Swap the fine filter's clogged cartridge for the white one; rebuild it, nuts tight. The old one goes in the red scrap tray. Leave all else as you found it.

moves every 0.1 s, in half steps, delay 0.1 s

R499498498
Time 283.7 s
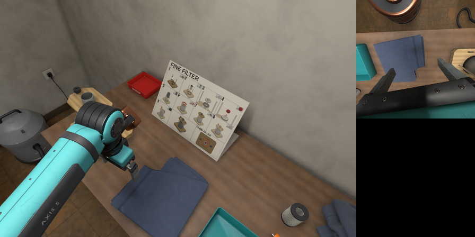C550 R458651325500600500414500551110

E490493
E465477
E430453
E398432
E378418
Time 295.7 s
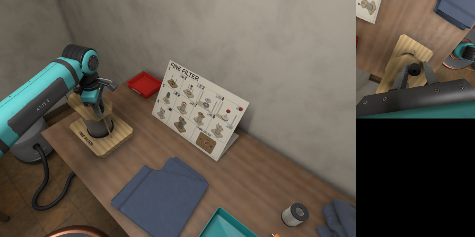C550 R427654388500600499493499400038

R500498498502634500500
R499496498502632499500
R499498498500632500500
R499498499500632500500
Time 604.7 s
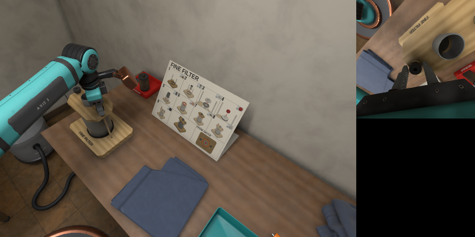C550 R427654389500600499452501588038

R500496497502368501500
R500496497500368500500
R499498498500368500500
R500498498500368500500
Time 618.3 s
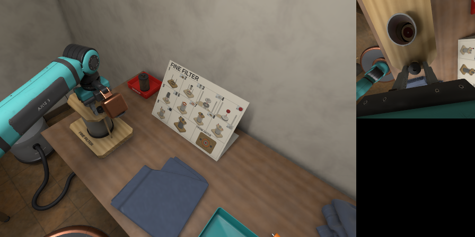C550 R427654389500600500560500580038

R499498498500366500500
R499498498500368500500
R500496496502368500500
R500498498502392500500
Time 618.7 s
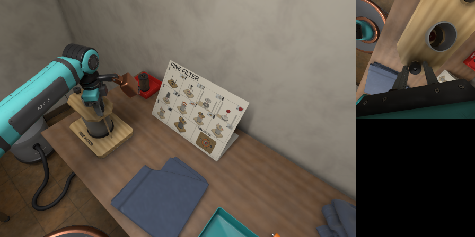C550 R427654389500600499480501598038

R499498497502436501500
hold
hold
hold
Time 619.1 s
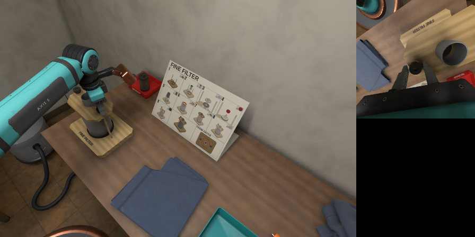C550 R427654389500600500445500583038

R499498497500502500462
hold
hold
hold
hold
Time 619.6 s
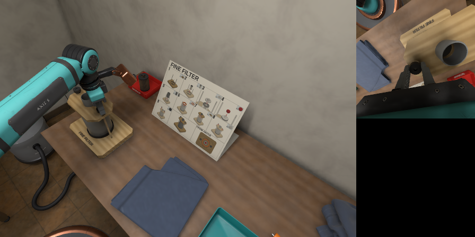C550 R427654389500600500445500584028

hold
R501498498500522500500
R501498498500544500500
R501498498500562500500
R501498498501564498500
R501498498501546498500
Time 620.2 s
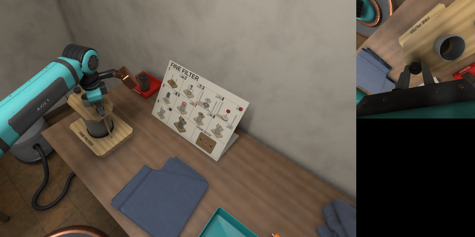C550 R427654389500600500463500593028

hold
hold
hold
R498498498500504500512
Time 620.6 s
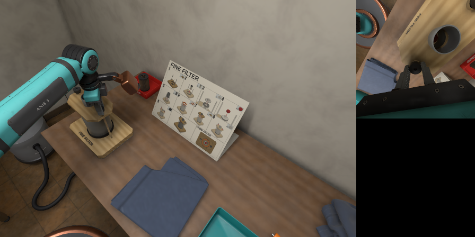C550 R427654389500600500480500598028

hold
hold
hold
hold
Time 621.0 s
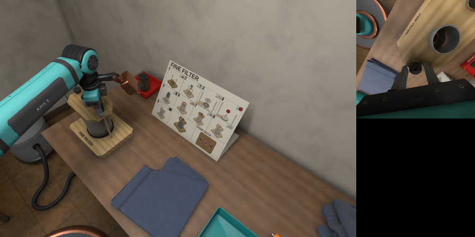C550 R427654389500600500482500598040

hold
R498470500
R496446501500496500500
R484436511500476500500
R469450525500450500500
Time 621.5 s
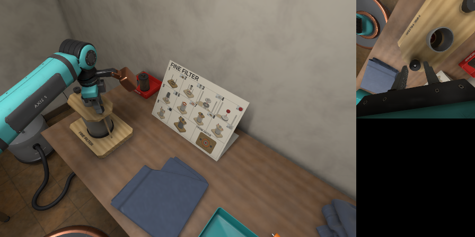C550 R426648389500600500481500598040

R447468545500416500500
R431480558500390500500
R421486566499376502500
R417490568499372502500
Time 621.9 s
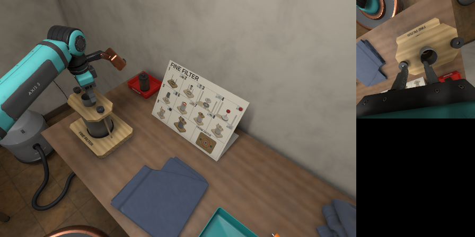C550 R417643398501600500433501574040

R417490569501372501500
R419492567501374502500
R426498561501384502500
R438506551500402502500
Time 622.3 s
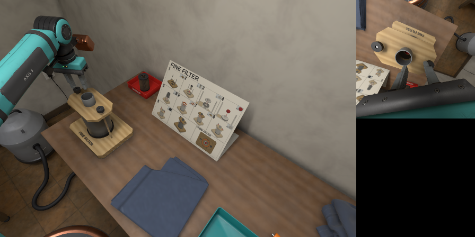C550 R402641411501600500400501504040

R458514534502436502500
R478518516502468502500
R493516502
R501512498
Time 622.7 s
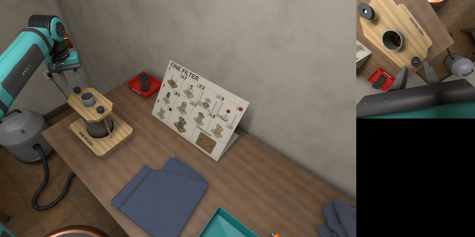C550 R395644417501600500406501466040

R501504498
hold
hold
hold
hold
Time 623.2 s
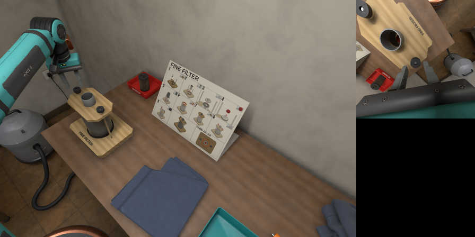C550 R395645417500600500406500466040

R501516496
R501534498
R501546498
R499540497
R499524496
